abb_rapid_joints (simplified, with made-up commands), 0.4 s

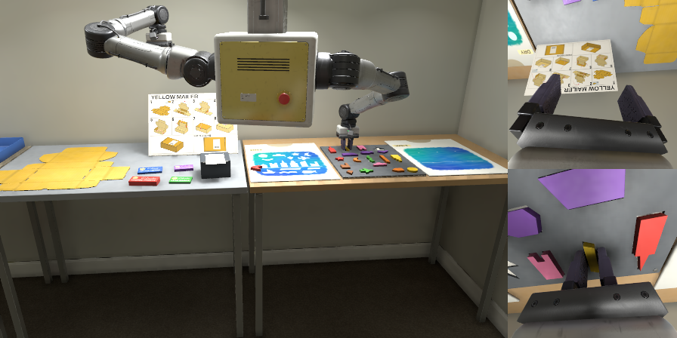R joints 74 38 -106 72 85 -61 22, 586 -297 24, 0 0 -100, -25 97 0, 20. L joints 6 102 12 108 108 -103 21, 366 515 446, 0 0 -100, 0 100 0, 94. Torso joints 389. Base. Camera -1267 -189 613, 92 17 -36, 18 -98 -1
T_ROB_R: MoveAbsJ [74.2,38.3,-106.1,72.1,85.2,-61.5,22.1], v10, fine, tool0;
T_ROB_R: g_MoveTo 20.2;
T_ROB_L: MoveAbsJ [6.2,102.4,12.0,108.1,107.9,-103.1,20.8], v10, fine, tool0;
T_ROB_L: g_MoveTo 94.0;
Set_torso [389.0];
Set_base [0.0,0.0,0.0];

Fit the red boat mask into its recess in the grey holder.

T_ROB_R: MoveAbsJ [75.9,39.7,-105.8,75.9,84.7,-63.3,23.4], v50, fine, tool0;
Set_base [0.1,0.0,0.0];
